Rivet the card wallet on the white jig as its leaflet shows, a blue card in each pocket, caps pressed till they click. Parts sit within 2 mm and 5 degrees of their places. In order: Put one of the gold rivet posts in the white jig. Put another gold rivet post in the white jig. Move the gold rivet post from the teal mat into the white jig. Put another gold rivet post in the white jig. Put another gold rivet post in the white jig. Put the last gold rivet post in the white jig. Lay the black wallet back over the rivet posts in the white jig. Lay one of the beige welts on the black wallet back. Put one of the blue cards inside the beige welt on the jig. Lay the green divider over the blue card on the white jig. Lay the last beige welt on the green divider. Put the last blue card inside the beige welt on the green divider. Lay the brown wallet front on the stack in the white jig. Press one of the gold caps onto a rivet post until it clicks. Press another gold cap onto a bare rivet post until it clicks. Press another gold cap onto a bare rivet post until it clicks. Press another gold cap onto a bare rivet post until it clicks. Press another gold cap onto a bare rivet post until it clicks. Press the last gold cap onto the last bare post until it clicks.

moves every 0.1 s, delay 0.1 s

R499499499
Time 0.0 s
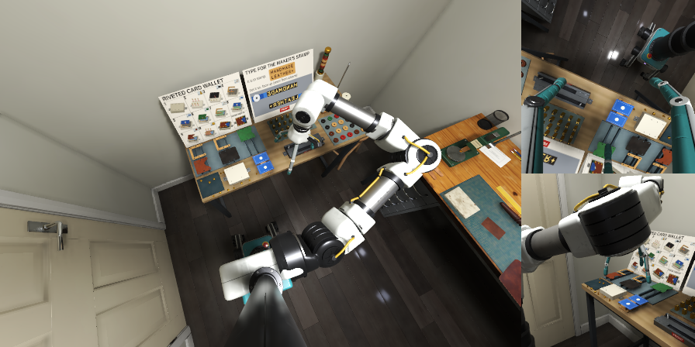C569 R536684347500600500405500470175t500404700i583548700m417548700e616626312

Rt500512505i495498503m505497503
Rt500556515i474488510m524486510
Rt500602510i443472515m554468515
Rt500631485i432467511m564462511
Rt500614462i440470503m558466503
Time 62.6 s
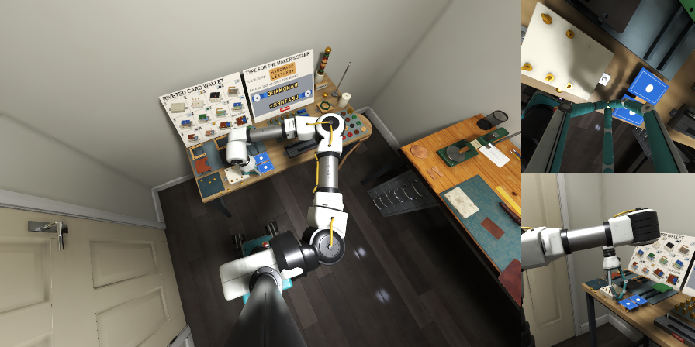C569 R494732344523597510589475538001t500494700i506503700m493504700e562639345

R475482508500515508500e497496500
R470492512499518509500e494501501
R467497514499518510500
R467498514498518510500
R468499514498518510500
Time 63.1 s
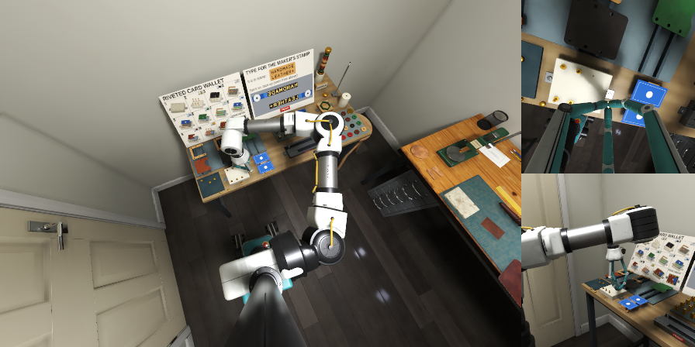C569 R481726348512599505598487517001t500494700i506503700m493504700e560637345

R470500514498517509500
R474501511498515508500
R482504507499511506500
R490505504500507504500
R496505501500504502500
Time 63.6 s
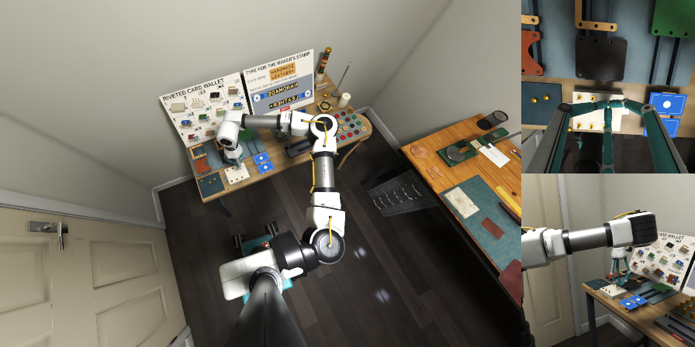C569 R470727353501600500600499494001t500494700i506503700m493504700e557641346

hold
hold
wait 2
R499500498
R498502498
hold
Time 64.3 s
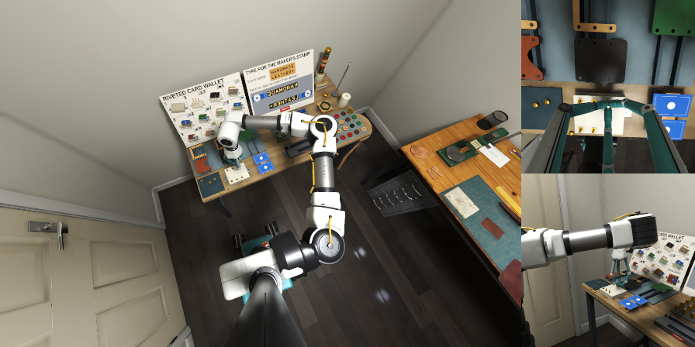C569 R469729353500600500600500492001t500494700i506503700m493504700e557642346

R499502499
hold
R500501499
R499501499
R499502499
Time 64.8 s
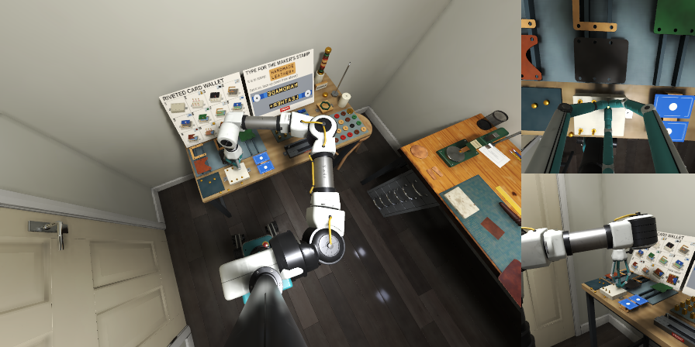C569 R469730353500600500600500492001t500494700i506503700m493504700e556643346

R499502499
R499503498
R500503498
R500503498
hold
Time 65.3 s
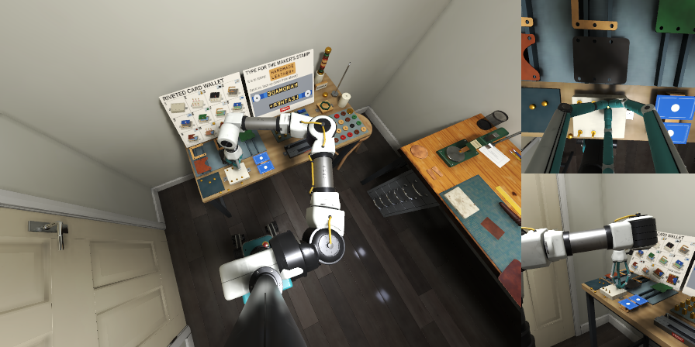C569 R469731353500600500600500492001t500494700i506503700m493504700e556644347

R499500499
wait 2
Rt500503499i495498498m504498499
Rt500501499i498499499m501499499
Rt500499500i501500500m499500500
Rt500499500i501500500m499501500
Rt500498500i502501500m498501500
Rt500497500i502501500m498501500
Rt500495500i505503500m496502500
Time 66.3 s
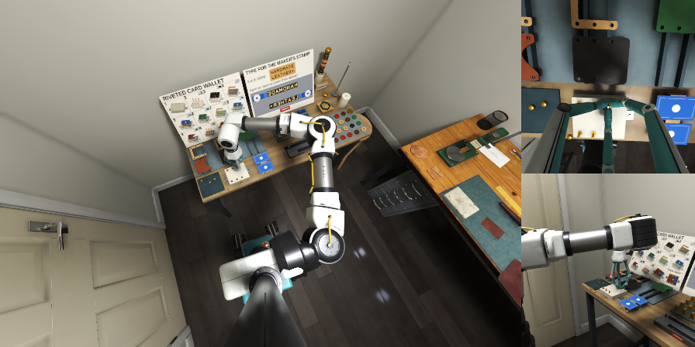C569 R469732353500600500600500492005t500492700i508504700m492505700e556644347

Ri504502500m497502500
Ri502501500
hold
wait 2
R500495498
R500490498
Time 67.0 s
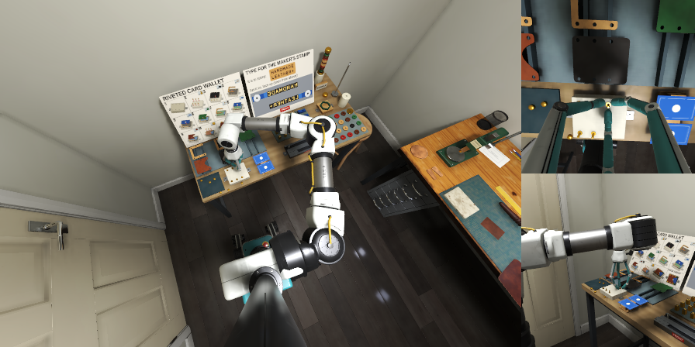C569 R469732353500600500600500492014t500487700i512506700m488507700e556644347

R500486498
R500485498
R500487499
R499490499
R499494499
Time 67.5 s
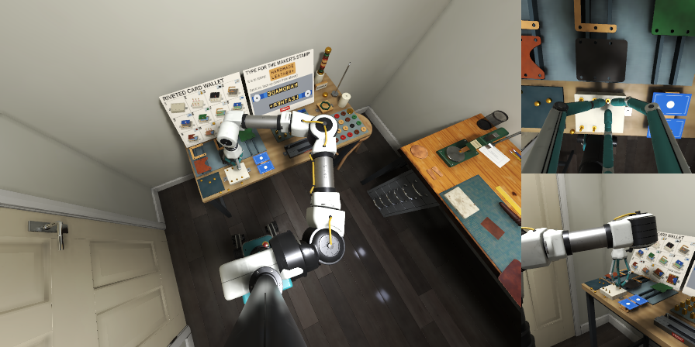C569 R469727353500600500600500492014t500487700i512506700m488507700e557642346

hold
hold
hold
Rt500505501i499500501m501499501
Rt500525501i497501505m502498505
Rt500556494i490500510m507495510
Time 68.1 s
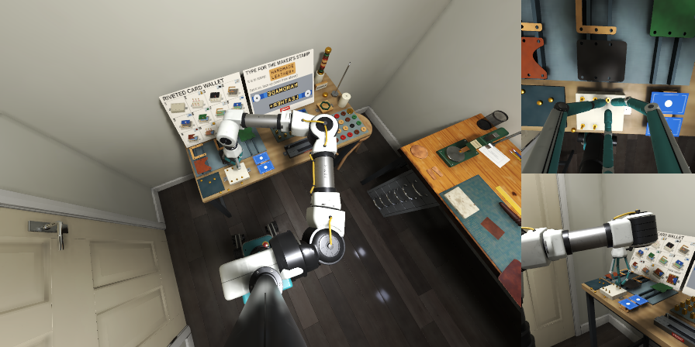C569 R469726353500600500600500492013t500488700i511506700m488507700e557641346

Rt500579476i489500511m508495511
Rt500563473i488498505m511493506
Ri492498501m507495501
Rt500509493i494498500m505497500
Rt500498502i496497499m501501499
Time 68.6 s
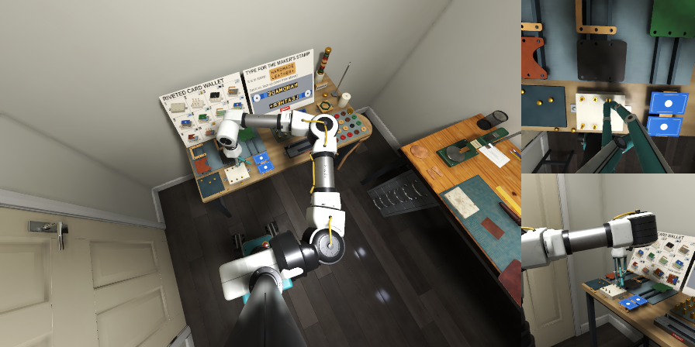C569 R469726353500600500600500492046t500575676i501508713m496499712e557641346

Rt500485510i498496490m508498489
Rt500454522i505496467m497505466
Rt500440521i511499444m488511444
Rt500448513i516503445m486512449
Ri512502466m487511476
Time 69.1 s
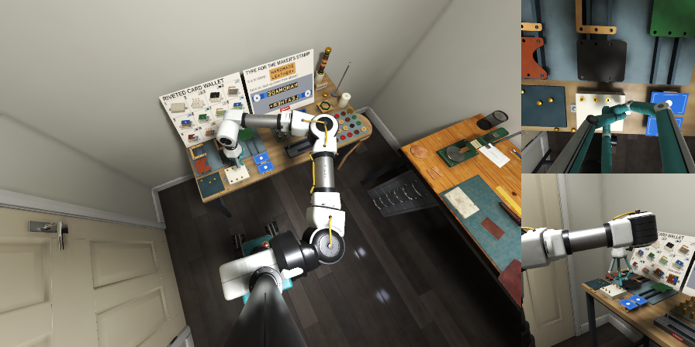C569 R469726353500600500600500492018t500533692i507504671m495497667e557641346

Rt500478507i502504484m498506490
Rt500490501i502501497m496503496
hold
R501499495500498500500t500495500m499502496
R503499488500495500500
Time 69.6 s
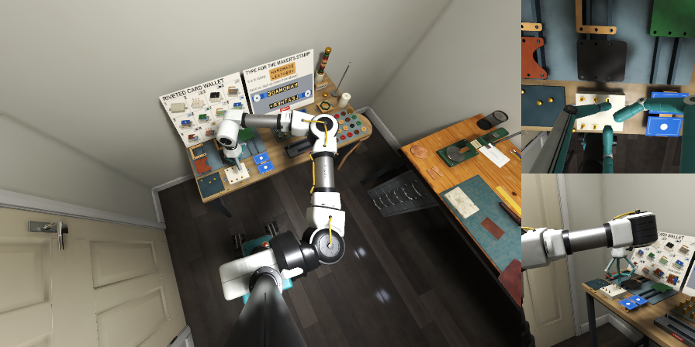C569 R469726353500600500600500492008t500501700i513508646m487507647e557641346

R506500478500490500500
R509500467500484500500
R512501459500480500500e511496498
R513501456500478500500e509496498
R511505460500479500500e508501499
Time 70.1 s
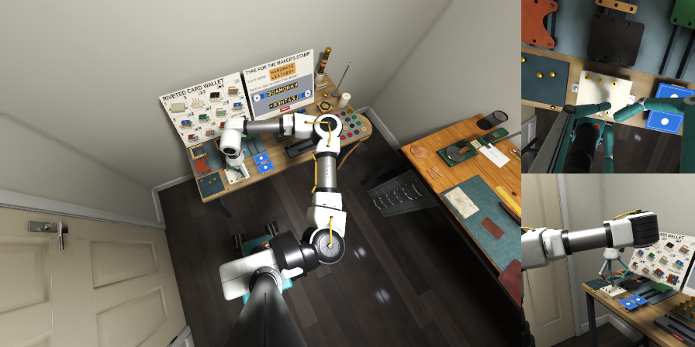C569 R472726343500600500600500509008t500500700i513508646m486508646e560641346

R508511469500482500500
R505515480500486500500
R503514489
R501510495
R500505498
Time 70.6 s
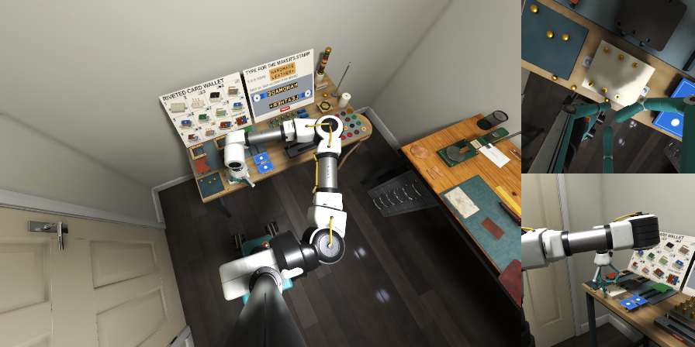C569 R476732331500600500594500534008t500500700i513508646m486508646e562642346

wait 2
R499499499
hold
R499501499
R499503499
R499506499
